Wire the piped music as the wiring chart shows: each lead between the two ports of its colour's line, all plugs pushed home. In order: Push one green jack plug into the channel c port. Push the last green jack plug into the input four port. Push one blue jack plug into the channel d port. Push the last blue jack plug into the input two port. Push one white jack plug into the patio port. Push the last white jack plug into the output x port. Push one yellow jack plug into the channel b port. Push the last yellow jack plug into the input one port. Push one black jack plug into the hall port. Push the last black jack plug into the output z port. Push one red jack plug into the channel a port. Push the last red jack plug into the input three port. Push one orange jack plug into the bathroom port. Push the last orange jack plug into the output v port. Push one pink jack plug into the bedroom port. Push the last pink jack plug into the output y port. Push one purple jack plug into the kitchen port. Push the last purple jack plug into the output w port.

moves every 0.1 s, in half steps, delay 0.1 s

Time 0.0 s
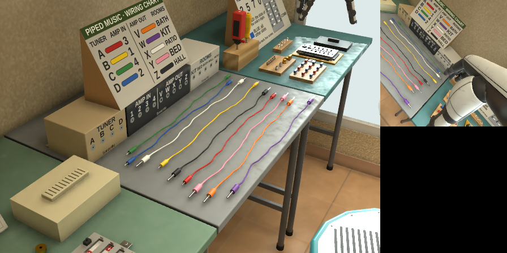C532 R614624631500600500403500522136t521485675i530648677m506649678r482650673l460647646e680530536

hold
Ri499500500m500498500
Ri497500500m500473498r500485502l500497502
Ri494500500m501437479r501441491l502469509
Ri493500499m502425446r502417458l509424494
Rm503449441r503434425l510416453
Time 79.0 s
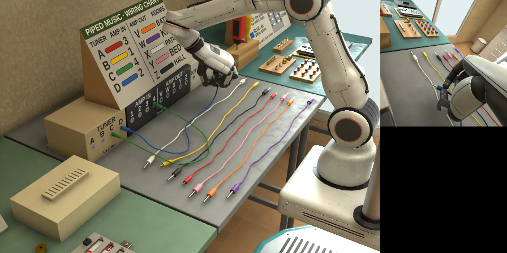C532 R522682615497598518599501510000t525561654i525586656m509563591r486560581l469559574e576584551

R449498392498452501500m500501499r500501498l500500499
R447500392498450501500
R449500392498452501500
R451498394497452499500
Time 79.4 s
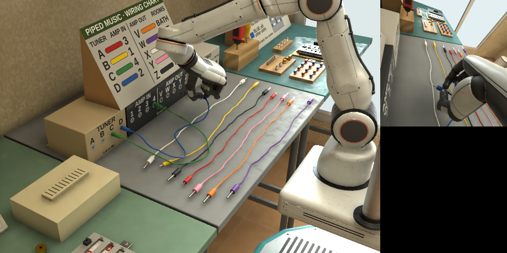C532 R509682589491598516587500550000t525560654i526586656m509564590r486561579l468559573e581579537

R450496397497454499500
R453496406498458501500
R457496416498460501500
R463498429498466501500
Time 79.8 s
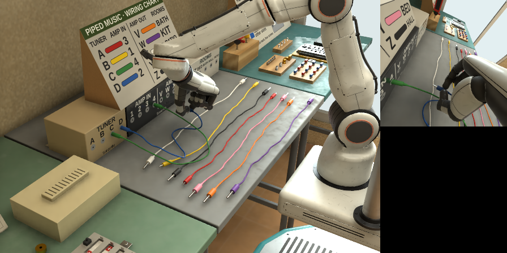C532 R498681568488598512566499575000t525561654i526586656m509564590r486561579l468559573e583578530

R466500441498472501500
R471504461498480501500
R474508481497486502500
R485508495
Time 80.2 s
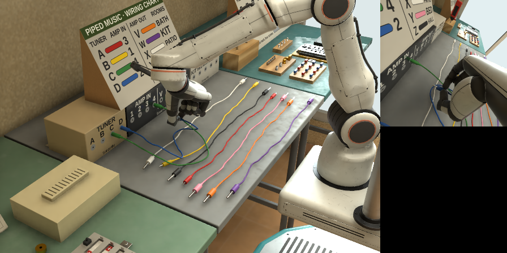C532 R492682558486599510554499584000t525560654i526586656m509564590r486561579l468559573e582578528

hold
hold
hold
R501498502
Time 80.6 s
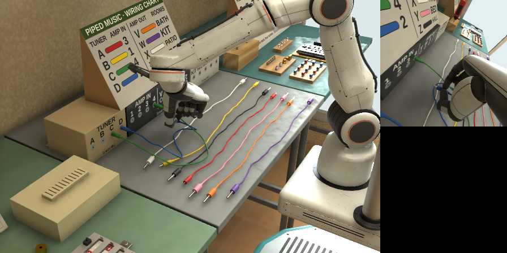C532 R491683558485599509552500585000t525560654i526586656m509564590r486561579l468559573e581578528

hold
R490502506501500502500
R467508518502500503500
R446514527502500503500
R433518532502500503500
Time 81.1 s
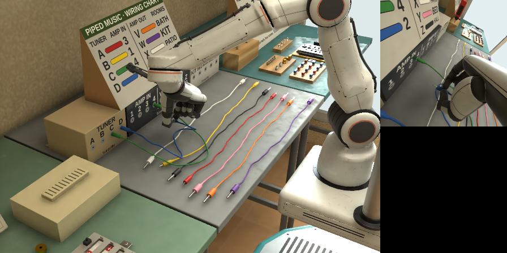C532 R487684559484598510552500585000t525560654i526586656m509564590r486561579l468559573e579580528

R436514533
R446506531
R462500526
R476498518
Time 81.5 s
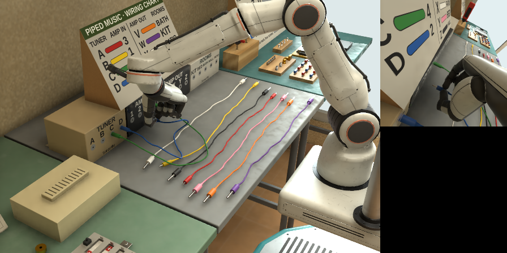C532 R473687566484598510553500585000t525560654i526586656m509564590r486561579l468559573e566586529

R485498510
R491496508502500503500
R494496506
R499498503
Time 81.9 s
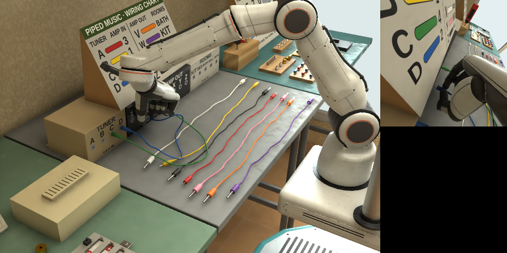C532 R469687569483598511553500585000t525561654i526586656m509564590r486561579l468559573e563588530

hold
hold
hold
hold
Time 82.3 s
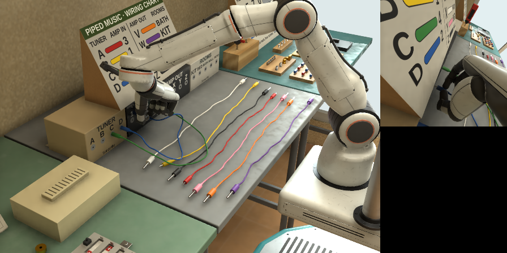C532 R468687569482598511553500585000t525561654i526586655m509564590r486561579l468559573e563588530

R499498503t502518489i503484492r499500500l501500500
Rt503521487i504481490
R496498505t503522486i503480489
R493498504i502479489
